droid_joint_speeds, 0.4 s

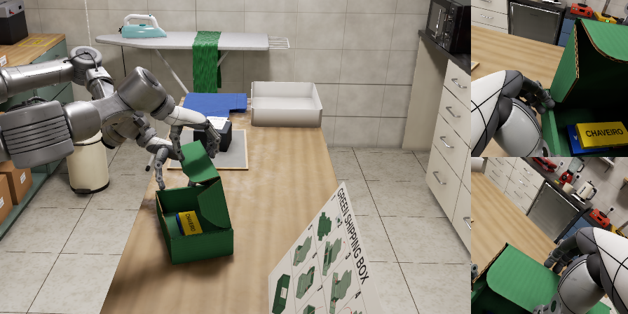R joints 102 57 -91 112 63 -62 84, 706 -96 227, 10 6 -99, 99 8 10, 57, tips 13 15 134, 25 88 135, 7 88 135, -11 88 132. L joints 81 53 -93 115 30 -43 140, 666 3 88, 5 -68 -73, -97 -20 11, 70, tips 11 -7 133, 27 -93 135, 7 -93 135, -11 -95 132. Torso joints 664. Base. Camera 562 -1269 792, 19 88 -44, 98 -20 1

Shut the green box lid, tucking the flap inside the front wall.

[-0.17, 0.04, -0.03, 0.25, -0.16, -0.05, 0.20, 0.44, -0.001, -0.003, 0.001, 0.000, 0.000, 0.000, 0.000, 0.000, 0.000, 0.000, 0.000, 0.000, 0.00, 0.00, 0.00, 0.00, 0.00, 0.00, 0.00, 0.35, 0.000, 0.000, 0.000, 0.000, 0.000, 0.000, 0.000, 0.000, 0.000, 0.000, 0.000, 0.000, 0.000, 0.000, 0.000, 0.000]
